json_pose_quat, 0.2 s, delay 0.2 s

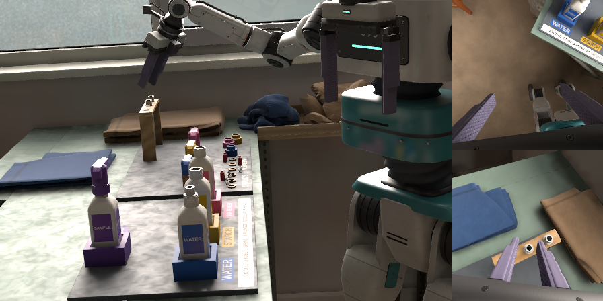R 239 -803 230, 20 -50 -84, -93 -37 0, 36. L 361 187 333, 0 0 -100, 0 -100 0, 128. Base. Camera 1236 1092 610, -53 -80 -27, -82 57 -6
{"right": {"position": [0.239, -0.803, 0.230], "rotation": [0.155, 0.796, -0.537, 0.233], "gripper": 0.036}, "left": {"position": [0.361, 0.187, 0.333], "rotation": [0.001, 1.000, 0.001, 0.000], "gripper": 0.128}, "base": [0.000, 0.000, 0.000]}

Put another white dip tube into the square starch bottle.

{"right": {"position": [0.236, -0.813, 0.206], "rotation": [0.161, 0.792, -0.540, 0.233]}}
